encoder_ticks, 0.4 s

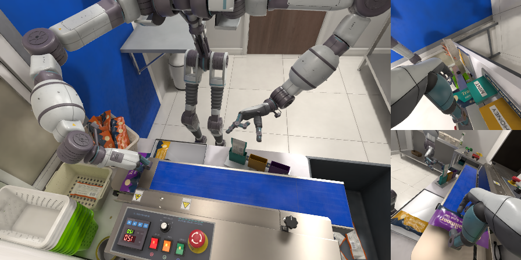R joints 111 30 -107 80 -48 59 119, 715 -17 192, -17 -3 -98, -13 99 -1, 33, tips 23 20 141, 24 92 138, 9 56 79. L joints 79 96 -122 128 58 39 -97, 410 347 129, 98 -9 -19, 10 99 3, 84, tips 21 13 152, 21 -129 153, 9 -55 93. Torso joints 493. Base. Camera 985 414 916, -55 -29 -79, -32 94 -12
3311,2387,825,2955,1497,2717,3403,33,23,20,141,24,92,138,9,56,79,2945,3136,659,3500,2707,2497,949,84,21,13,152,21,-129,153,9,-55,93,493,0,0,2048

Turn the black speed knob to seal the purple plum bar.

3311,2388,825,2956,1497,2716,3404,18,23,30,139,25,85,136,9,56,78,2930,3174,733,3500,2526,2458,1146,73,22,2,153,21,-124,154,9,-55,92,493,0,0,2048
